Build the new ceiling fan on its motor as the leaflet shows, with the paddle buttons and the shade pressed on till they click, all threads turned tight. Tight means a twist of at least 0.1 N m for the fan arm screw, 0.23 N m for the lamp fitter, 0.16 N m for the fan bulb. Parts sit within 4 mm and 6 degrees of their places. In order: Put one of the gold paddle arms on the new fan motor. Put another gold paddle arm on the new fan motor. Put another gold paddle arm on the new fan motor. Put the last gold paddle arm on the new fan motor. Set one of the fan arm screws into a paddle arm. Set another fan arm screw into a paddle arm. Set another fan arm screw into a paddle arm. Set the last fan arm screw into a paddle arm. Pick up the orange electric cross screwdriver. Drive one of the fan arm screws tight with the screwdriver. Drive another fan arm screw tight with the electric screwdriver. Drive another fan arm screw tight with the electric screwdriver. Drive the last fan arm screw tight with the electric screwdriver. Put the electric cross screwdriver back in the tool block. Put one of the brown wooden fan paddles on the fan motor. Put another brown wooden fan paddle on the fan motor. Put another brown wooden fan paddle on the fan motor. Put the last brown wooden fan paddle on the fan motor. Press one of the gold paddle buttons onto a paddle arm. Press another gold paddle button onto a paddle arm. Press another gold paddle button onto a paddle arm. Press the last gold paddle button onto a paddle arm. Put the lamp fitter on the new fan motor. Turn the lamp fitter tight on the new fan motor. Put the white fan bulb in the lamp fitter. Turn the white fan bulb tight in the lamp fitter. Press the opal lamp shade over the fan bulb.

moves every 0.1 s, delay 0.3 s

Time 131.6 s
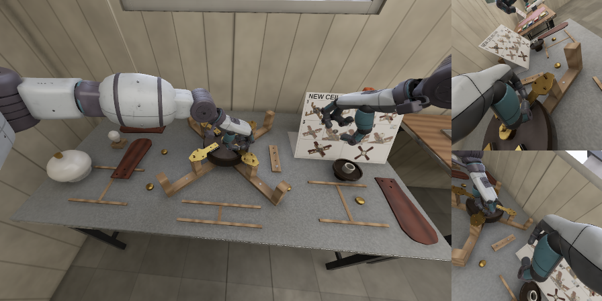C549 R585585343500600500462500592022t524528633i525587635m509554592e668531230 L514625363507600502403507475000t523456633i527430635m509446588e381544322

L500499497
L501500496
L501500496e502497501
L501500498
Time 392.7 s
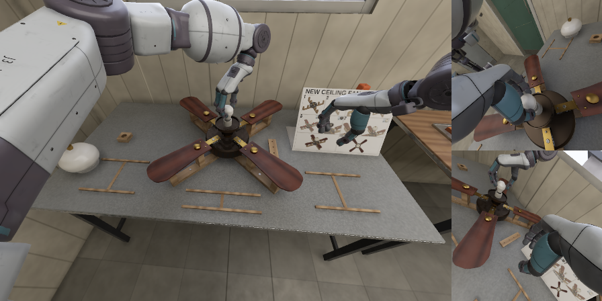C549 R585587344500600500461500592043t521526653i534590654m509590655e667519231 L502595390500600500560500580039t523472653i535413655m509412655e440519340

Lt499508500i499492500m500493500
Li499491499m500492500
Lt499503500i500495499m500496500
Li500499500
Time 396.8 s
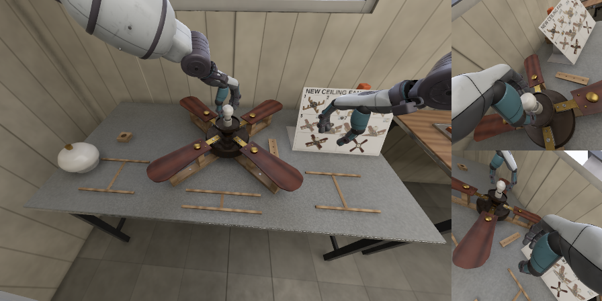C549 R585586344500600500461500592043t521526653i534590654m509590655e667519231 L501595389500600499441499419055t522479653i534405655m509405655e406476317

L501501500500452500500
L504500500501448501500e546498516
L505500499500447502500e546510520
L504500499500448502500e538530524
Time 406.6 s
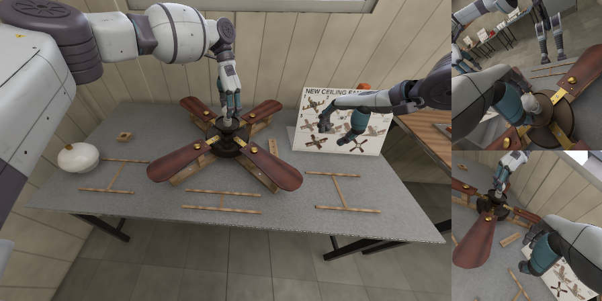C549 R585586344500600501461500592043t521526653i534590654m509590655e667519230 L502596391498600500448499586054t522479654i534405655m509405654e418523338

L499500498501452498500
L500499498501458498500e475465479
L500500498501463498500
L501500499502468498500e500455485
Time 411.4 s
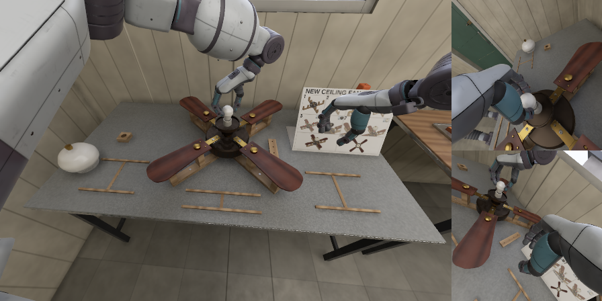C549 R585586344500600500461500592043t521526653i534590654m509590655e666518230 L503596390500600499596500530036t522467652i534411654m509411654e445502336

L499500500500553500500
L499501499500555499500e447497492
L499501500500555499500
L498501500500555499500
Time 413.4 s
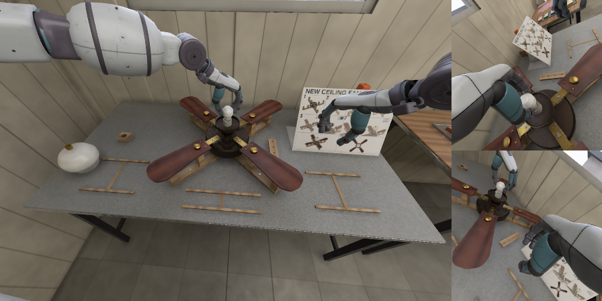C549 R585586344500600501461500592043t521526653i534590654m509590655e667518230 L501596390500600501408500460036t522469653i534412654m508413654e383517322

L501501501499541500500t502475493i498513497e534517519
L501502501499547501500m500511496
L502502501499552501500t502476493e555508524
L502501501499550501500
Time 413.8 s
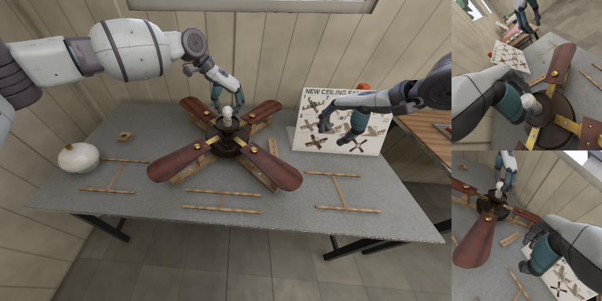C549 R585586344501600501461500592043t521526653i534590654m509590655e666518231 L501596390500600501400500508036t522469653i534412655m509413654e388534327

L502501501499543502500e551497517
L502501501499533502500e543491513
L501501500499523502500
L500501500499512502500t499474492i498515496m500512496
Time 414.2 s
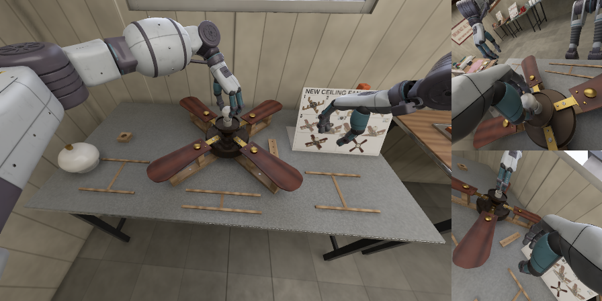C549 R585587344501600500461500592043t521526653i534590654m509590655e666518231 L501596391502600501430500572036t522468653i534412655m509413654e407538335

hold
L500501500500501501500t498473492i498516496
Lt498473491m500512496
L500501500500503501500t497472491i499517496
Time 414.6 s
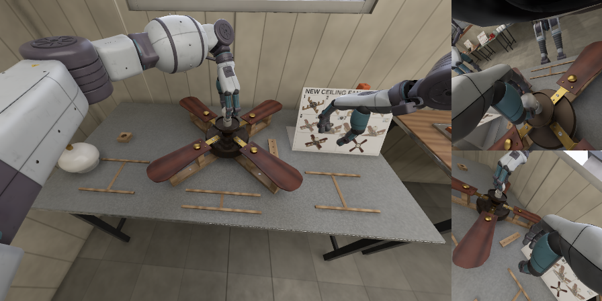C549 R585586344500600500461500592043t521526653i534590654m509590655e666518231 L501597391501600500460500592036t525468653i533411655m509413654e419536339

L500501500499510501500
L501501500499516500500e517497503
L501501500500512500500
hold
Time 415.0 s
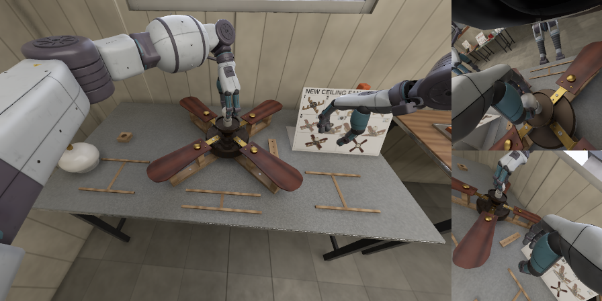C549 R585586344500600500461500592043t521526653i534590654m509590655e666518231 L502597391500600500461500592036t525468653i533411654m509413654e420536339

Lt496473492
hold
L500501500500504501500
L500501500500517501500t495474492i498516496
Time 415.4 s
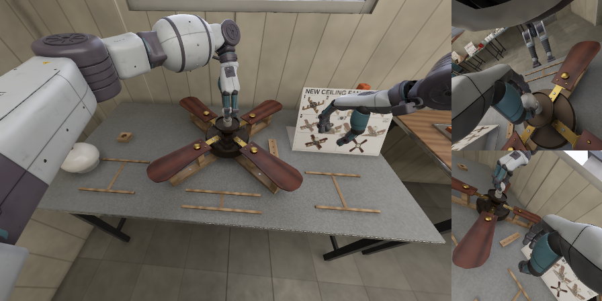C549 R585587344500600500461500592043t521526653i534590654m509590655e666518231 L502597391501600500475500597036t525468653i534411655m509413654e424535340

L501501500500526500500
L501502500500520500500
Lt489475492m501509497
hold
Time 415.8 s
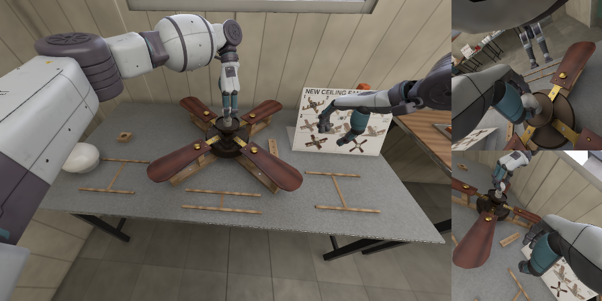C549 R585587344500600500461500592043t521526653i534590654m509590655e667518231 L502597391500600500484500599035t526468653i534412654m508414654e426535340

Lt485475491
Lt492482495i500511498m501506498
Lt497495499i500503499m500502499
Lt500501500i500499500m500499500
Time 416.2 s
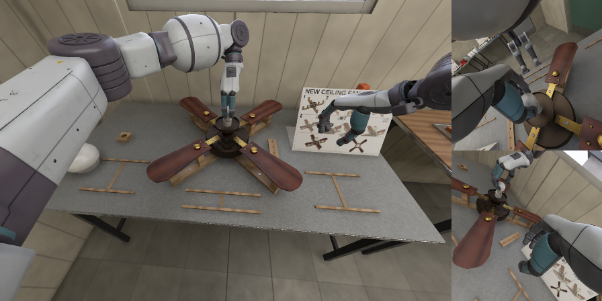C549 R585587344500600501461500592043t521526653i534590654m509590655e666518231 L502597391501600500500500600034t531468653i533411654m507415654e430536341

hold
L499501500t499501500m500499500
Lt499501500i500499500m500499500
Lt499503500i500497500m500497500
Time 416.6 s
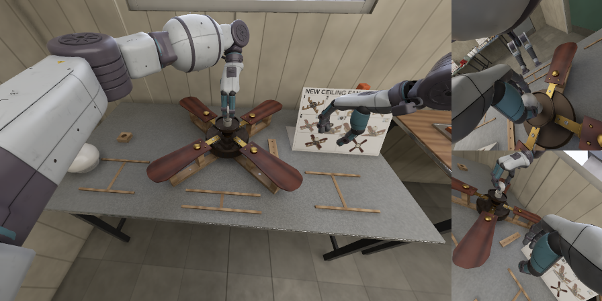C549 R585587344500600500461500592043t521526653i534590654m509590655e666518231 L502597391500600500500500600036t532469653i533410654m507415654e430535341

Lt495509500i500492500m501491500
Lt492509500i500494500m502490500
Li500498500m502494500
L500498500t495502500i500501500m501499500e500495500
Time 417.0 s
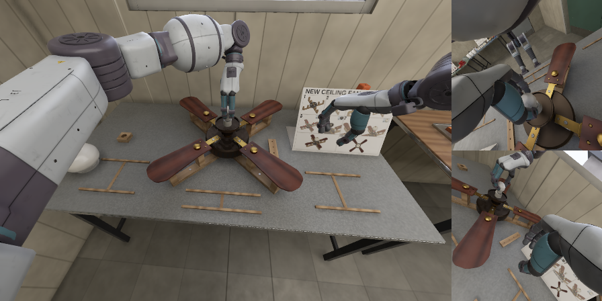C549 R585587344500600500461500592043t521526653i534590654m509590655e666518231 L502597391500600500501500600042t531472653i533407655m507411654e430535341

L500489500i500502500e501484500
L498478500e501476500
L491466498500499500500e491474497
L480465496500498500500e479481495
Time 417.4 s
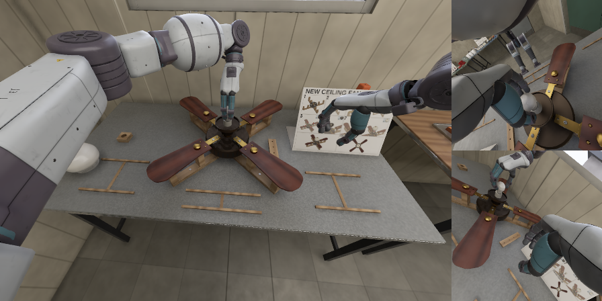C549 R585586344500600500461500592043t521526653i534590654m509590655e666518230 L502596391500600500502500600056t523479653i533403655m509404654e430534341

L460480494500496500500e459490491
L443500492499493500500e444500487
L435511492499492500500e440506484
L436512492499493500500e444504481
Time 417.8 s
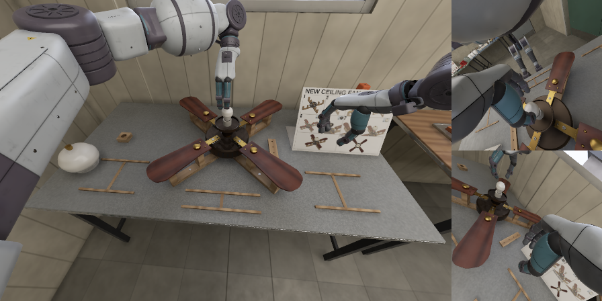C549 R585586344500600501461500592043t521526653i534590654m509590655e666518231 L496583390500600501500499600055t522479653i533404655m509404654e426525340

Re500503500 L438512491499493500500e447505478
L438512490499493500500e448506476
L437514490499493500500e450508474
L437512491500493500500e454507474
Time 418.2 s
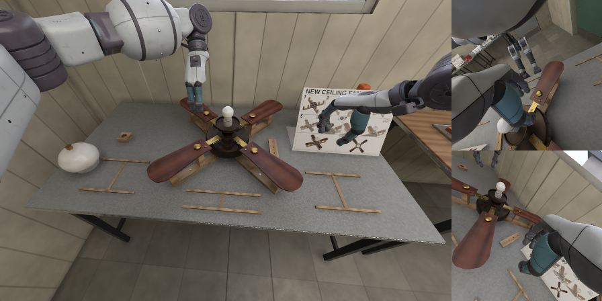C549 R585587344500600501461500592043t521526653i534590654m509590655e667519230 L470587386500600501489499599055t522479653i533404655m509404654e402526333

Re500499500 L437513491499493500500e458507473
L438512491499493500500e461507472
L438510491500494500500e464505472
L438513490500494501500e466507471
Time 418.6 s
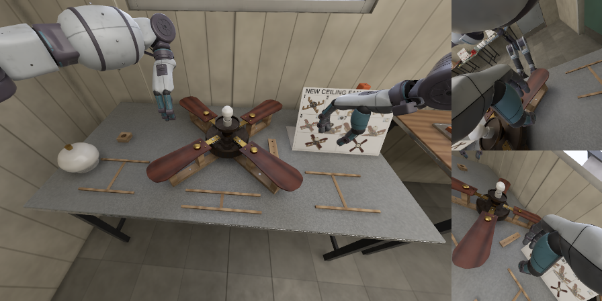C549 R585586344500600500461500592043t521526653i534590654m509590655e667519230 L442592381500600500479500598055t522479653i533404655m509404654e380528322

L438512491500493501500e469505471
L438512491500493500500e472504472
L438512491500493500500e475505474
L438512490500493501500e477506474
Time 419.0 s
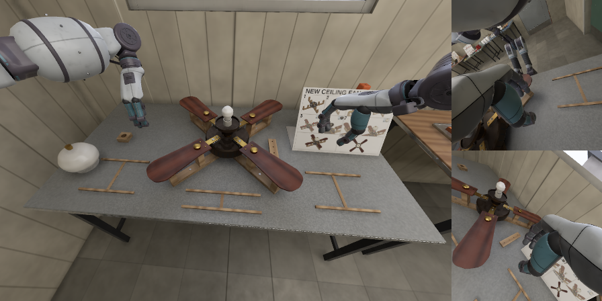C549 R585586344500600501461500592043t521526653i534590654m509590655e667519230 L415597377500600500469500595055t522479653i533404655m509404654e364531309

L437512490500493501500e479506474
L438511491500493500500e482504476
L438512491500493500500e485504479
L438512491500493501500e488504484
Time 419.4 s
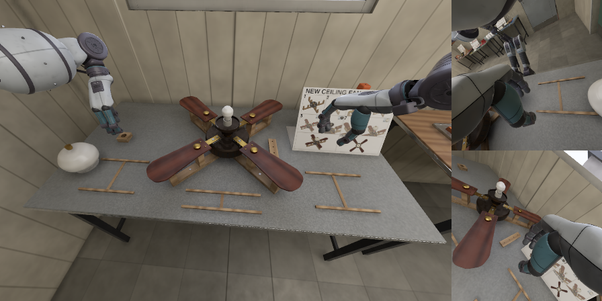C549 R585586344500600501461500592043t521526653i534590654m509590655e667519230 L388602373500600500459500591055t522479653i533404655m509404654e353533297

L438512492500493501500
L439513491500493501500
L443512492500494501500
L450511493500495501500
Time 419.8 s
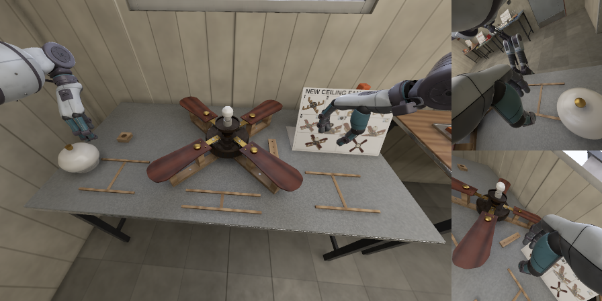C549 R585587344500600501461500592043t521526653i534590654m509590655e667519231 L361608369501600500450500586055t522479653i533404655m509404654e346536288

L465510495500496501500
L479509497e501498500
L491505500e501498501
hold
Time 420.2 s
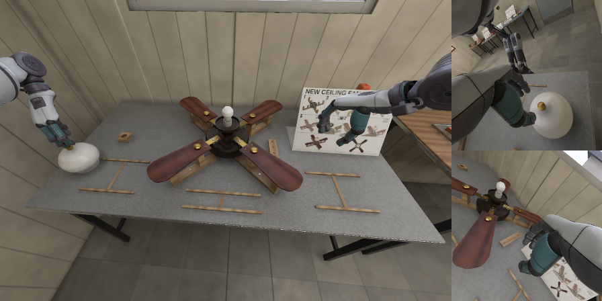C549 R585587344500600501461500592043t521526653i534590654m509590655e667519231 L338613365502600500442501582055t522479653i533404655m509404654e344539284

L501500500500500501500
hold
hold
hold
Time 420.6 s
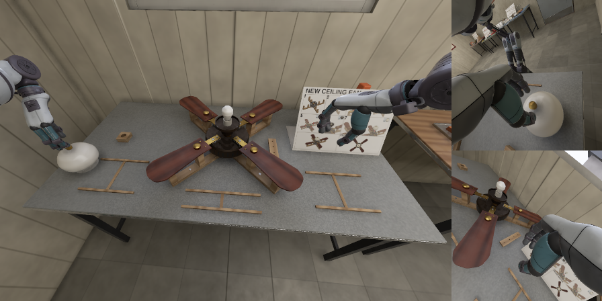C549 R585586344500600500461500592043t521526653i534590654m509590655e666519230 L334614364501600500442501581055t522479653i533404655m509404654e344538284

hold
L499508501t499499500i500502500m500501500
L497516501t499495500i500505500m500505500
L498519500t500492500i500508500m500508500
L499516500t500496501i500505500m500505501
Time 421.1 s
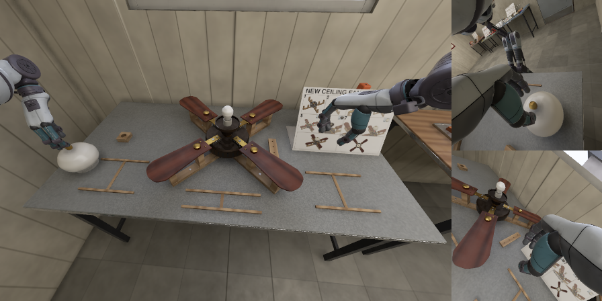C549 R585586344500600500461500592043t521526653i534590654m509590655e667519230 L334614364500600500441500581055t522479653i533404655m509404654e344538284

L500511500t500497500i500505500m500504500
L500508500t500497500m500504500
L500504500t500498500i500501500m500501500
Lt500491498i500504499m500504499
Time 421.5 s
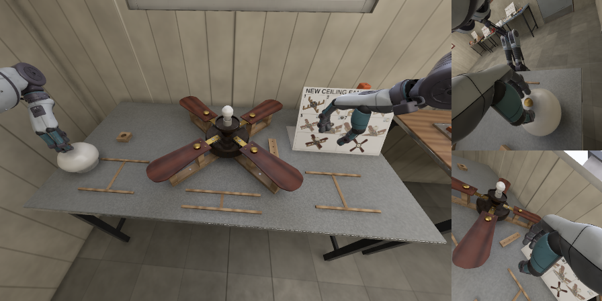C549 R585586344500600500461500592043t521526653i534590654m509590655e667519230 L334621364500600500441501581042t522473653i533412655m509411654e345540286

Lt500499500i500501500m500501500
Lt500497500i500502500m500502500
Lt501492498i500504499m500504499
Lt500501500i500499500m500499500
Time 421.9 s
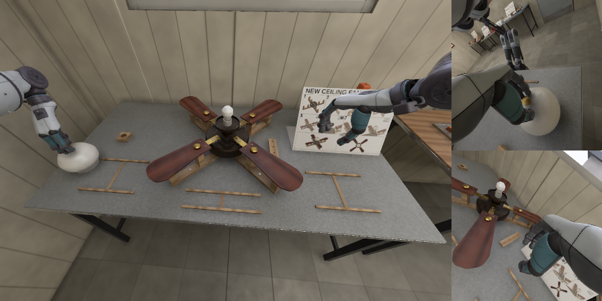C549 R585586344500600500461500592043t521526653i534590654m509590655e667519230 L334623364500600500441500581035t522469653i533415654m509414654e345541286

Lt499502501i500500501m500500501
Lt499501502i500502501m500503501
Lt500494501i500507501m500508501
L500501500i500506500m500510500
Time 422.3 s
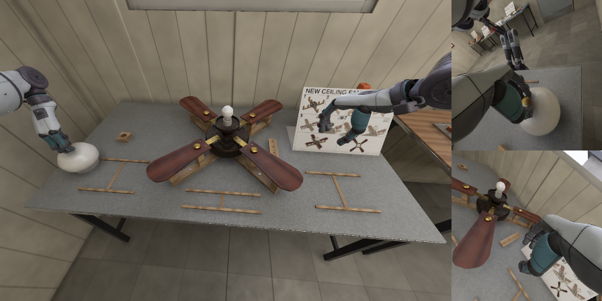C549 R585586344500600500461500592043t521526653i534590654m509590655e667519230 L334623364500600500441500581026t522464652i533418654m509417653e345541286

Lt500494500i500507500m500505500
Lt500495499i500502499m500500499
Lt500493498i500505498m500503498
Lt501486495i499509497m500508497
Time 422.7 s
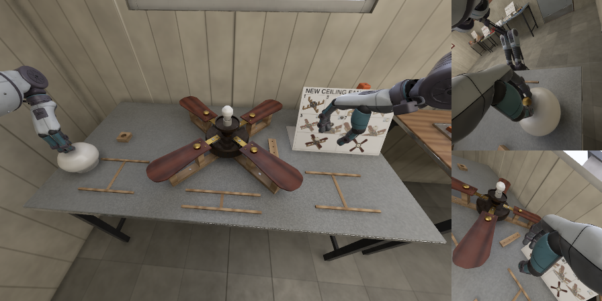C549 R585586344500600501461500592043t521526653i534590654m509590655e666519231 L334622364500600500441500581020t522462654i533421655m509422655e345541286

Lt502479493i498513496m499512496
Lt502477492i498514496m499512495
L500500500t502477492
L502489501
L506477501501499500500t502480493i498511496m500509496
L522468503501496500500e495486493
